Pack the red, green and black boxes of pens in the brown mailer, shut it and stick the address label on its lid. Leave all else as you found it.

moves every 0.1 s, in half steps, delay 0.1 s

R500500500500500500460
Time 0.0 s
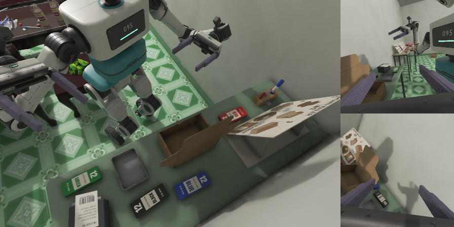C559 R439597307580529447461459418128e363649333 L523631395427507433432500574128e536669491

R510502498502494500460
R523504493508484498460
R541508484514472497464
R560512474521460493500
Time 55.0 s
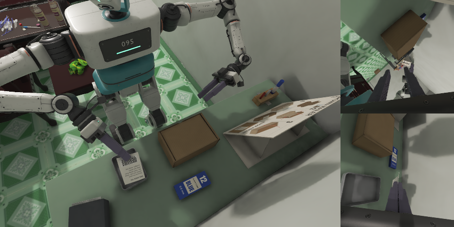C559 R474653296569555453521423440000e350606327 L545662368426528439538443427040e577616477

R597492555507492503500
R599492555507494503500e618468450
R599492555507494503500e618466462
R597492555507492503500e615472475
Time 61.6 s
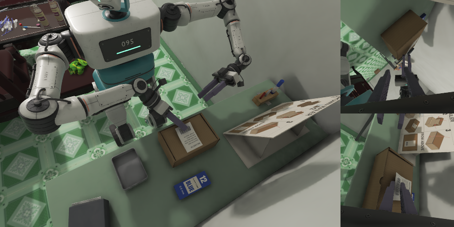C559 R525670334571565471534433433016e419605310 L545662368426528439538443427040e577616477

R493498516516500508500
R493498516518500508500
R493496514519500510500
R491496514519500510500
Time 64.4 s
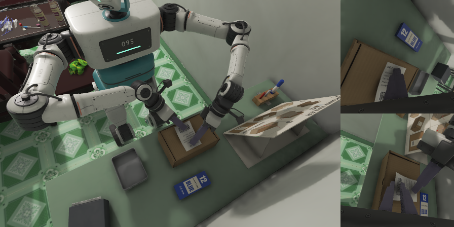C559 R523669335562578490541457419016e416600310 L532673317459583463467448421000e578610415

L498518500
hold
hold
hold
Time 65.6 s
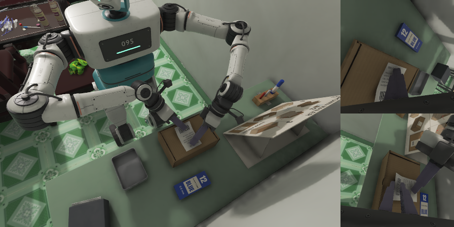C559 R524669335562578490541457419016e416600310 L532673317459583462467448421000e578611415

R480484521
R480474521
R487470513500500502500
R493482506
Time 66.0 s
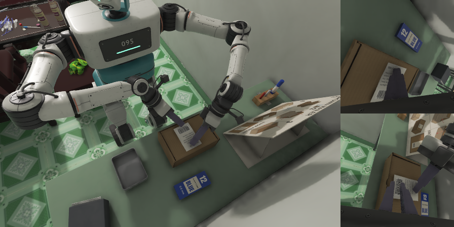C559 R520665339562578490541457419016e414597311 L532673317459583462467448421000e578611415

hold
hold
hold
R506502492495496505484 L501498504
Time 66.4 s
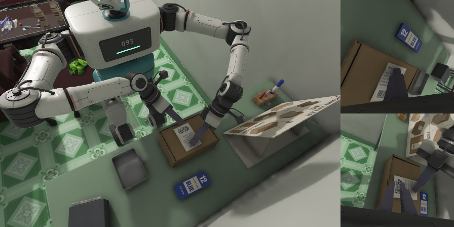C559 R519663339561579490541458419016e413597311 L532673317459583462467447421000e578611415

R511502487490490511500 L506478509502500501540
R514502482487488515500 L525456529500500502540
R514502482485488516500 L545440551500500500540e518470557
R516502482485486516500 L556440563500500500540
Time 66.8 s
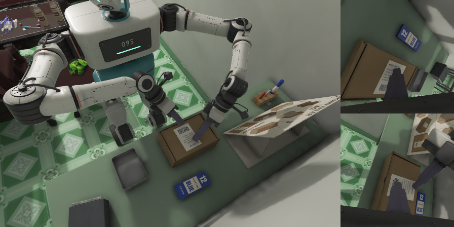C559 R522664336554583487552455427000e419593313 L537665323459583462468448421016e580607422

R515504478485486516500 L561442568500502500540
R515502478486486518500 L560446572500502500540
R516502480486486518500 L558452579502500500533
R516502480485486516500 L549462587
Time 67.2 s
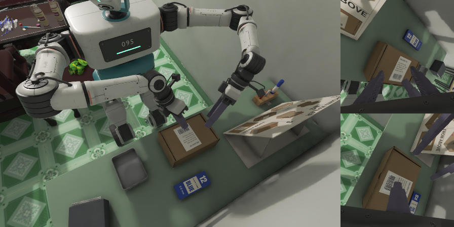C559 R525664332545588484563456437000e425592315 L549654337459583462467448421088e583605435

R515506478483488516500 L541474595
R517514475485488514500 L535482597500502502500
R519524475489490513500 L532488591
R513532476494494508500e525508509 L522492569
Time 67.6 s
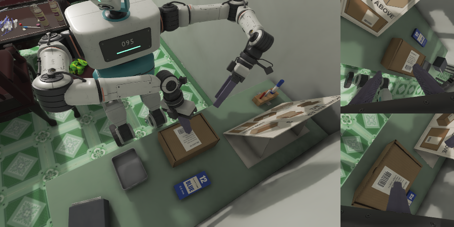C559 R529666327537590478574457448000e433591318 L558649357459583462468448421090e583606454

R508532484e513510503 L513494546
R504534491 L506496523
R501534498 L502500508
R500522500
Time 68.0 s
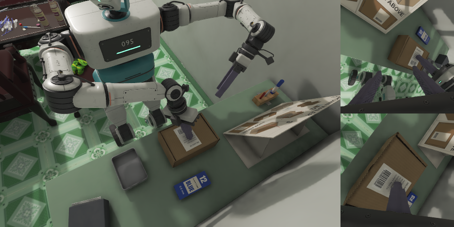C559 R531674324536591477576458450000e437594319 L560647366458583462467448421090e581608464

R500512500
R500500500
R497490507
R482486535500500500500
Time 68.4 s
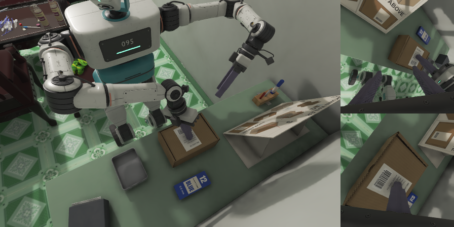C559 R531673324535591477576458450000e437594319 L560648366458583463467448421090e581608464

R469490561
R478510544
R493526514
R500524500
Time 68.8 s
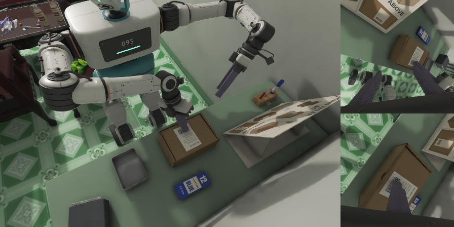C559 R526673333536590476576457451000e436591320 L560647366458583463467448421090e581608464

hold
L502502500
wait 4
L503502497
hold
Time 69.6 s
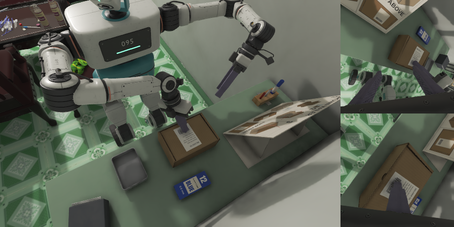C559 R526674333536590476576457451000e436592320 L560647366458583463467448421090e581608464

hold
hold
R501496498
R500476498500500502540
R488450495500500500540
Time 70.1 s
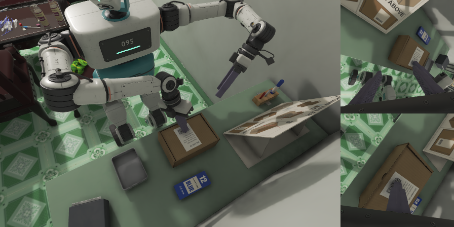C559 R526674333536591477576457451000e436592320 L560648366458583463467448421090e581608464

R470432493500500500540
R446436488500500500540
R426446484500500500540 L500500500
R416450483500500500540e410468486
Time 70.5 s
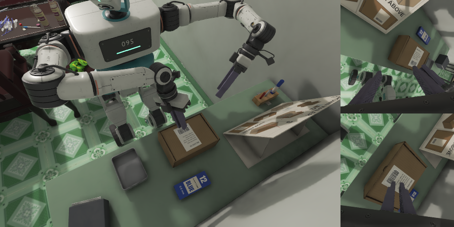C559 R520661331536590476576457451023e428585318 L560648365458583463467448421090e581608464

R415450481500500502540e409472491
R422454483500500502528e415480495
R428460484
R444470489
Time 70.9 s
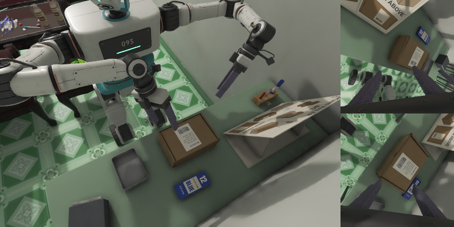C559 R500649327536590476576457451090e404579316 L560648365458583463467448421090e581608464

R463478492
R483490496
hold
hold
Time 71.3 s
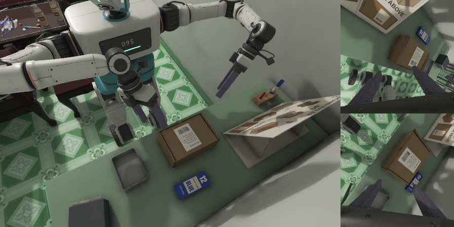C559 R493645326536590477576457451090e399579316 L560648365458583463467448421090e581608464

R500500500
hold
hold
hold
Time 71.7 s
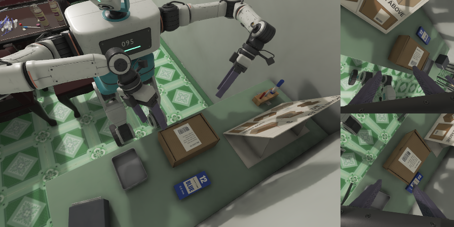C559 R493645326535591477576458451090e399579316 L560648365458583463467448421090e581608464

hold
hold
hold
hold
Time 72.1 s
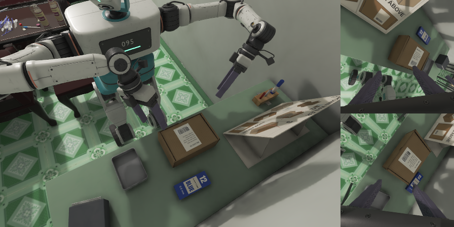C559 R493645326535591476576458451090e399579316 L560648365458583463467448421090e581608464

done
